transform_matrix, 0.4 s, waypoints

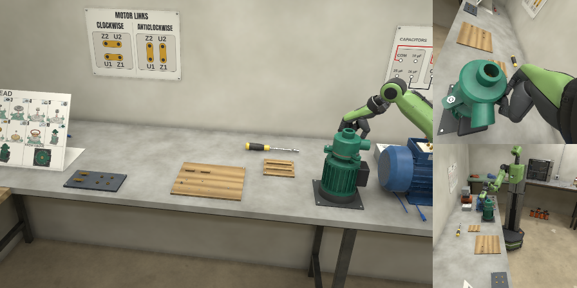R 676 -162 182, -7 3 -100, 100 -6 -7, 1, tips 17 34 107, 19 55 108, 7 45 62, -11 43 56. Base. Camera 388 1069 767, 51 -73 -46, -82 -58 2
matrix: 0.061 0.996 -0.069 0.676 0.998 -0.059 0.028 -0.162 0.024 -0.070 -0.997 0.182; gripper: 0.001; thumb: 0.017 0.034 0.107; index: 0.019 0.055 0.108; middle: 0.007 0.045 0.062; ring: -0.011 0.043 0.056
base: 0.000 0.000 0.000

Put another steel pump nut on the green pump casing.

matrix: 0.059 0.996 -0.064 0.677 0.998 -0.058 0.029 -0.162 0.025 -0.066 -0.998 0.181; gripper: 0.005; thumb: 0.017 0.031 0.107; index: 0.018 0.058 0.108
